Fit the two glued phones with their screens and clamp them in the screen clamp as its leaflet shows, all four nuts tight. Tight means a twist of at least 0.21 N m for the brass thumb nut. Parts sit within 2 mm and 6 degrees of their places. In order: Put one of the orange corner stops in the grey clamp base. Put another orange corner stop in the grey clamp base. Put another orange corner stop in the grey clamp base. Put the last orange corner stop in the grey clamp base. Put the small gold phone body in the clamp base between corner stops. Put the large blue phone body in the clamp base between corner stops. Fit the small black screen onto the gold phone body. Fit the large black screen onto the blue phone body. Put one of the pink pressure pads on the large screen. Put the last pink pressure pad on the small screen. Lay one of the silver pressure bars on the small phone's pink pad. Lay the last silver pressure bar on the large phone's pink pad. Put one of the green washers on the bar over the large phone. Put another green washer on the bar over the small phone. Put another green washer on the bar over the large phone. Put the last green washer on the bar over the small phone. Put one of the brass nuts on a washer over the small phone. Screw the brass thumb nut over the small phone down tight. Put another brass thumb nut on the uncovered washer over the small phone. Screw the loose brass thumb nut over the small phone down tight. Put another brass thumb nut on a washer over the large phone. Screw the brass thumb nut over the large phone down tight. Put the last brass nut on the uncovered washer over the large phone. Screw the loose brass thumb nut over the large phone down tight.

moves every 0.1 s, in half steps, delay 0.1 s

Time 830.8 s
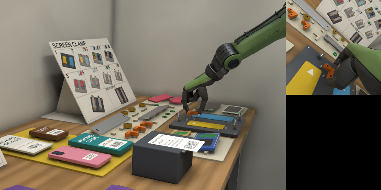C511 R547576554505599512408500538015t515527624i515568626m506544563r490542556e625482534

R504500502
hold
hold
hold
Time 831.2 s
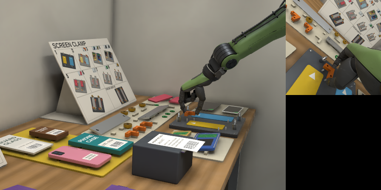C511 R546576554505599512407500537015t515527624i515568626m506544563r490542556e624482534

hold
R503508501498500501500
R507516503496500505500
R506520501
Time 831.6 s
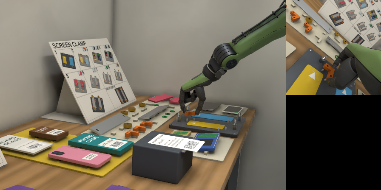C511 R546576554504599512407500537015t515527624i515568626m506544563r490542556e624482534

R501518502
R499514498
R499510498
hold
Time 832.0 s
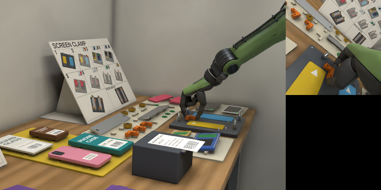C511 R546580554503599510407499537015t515527624i515568626m506544563r490542556e623484532

R500502500
hold
hold
Rt501510498i501489497r500501499
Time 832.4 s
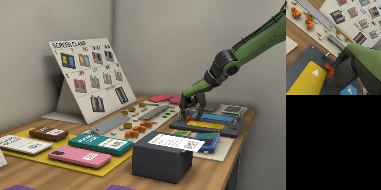C511 R546581554503599510407499537015t515527624i515568626m506544563r490542556e622485531

Rt500503499i500496499r500501500
Rt500499500i500501500r500499500
Rt500498500i500502500r500499501
Rt500497500i500503500
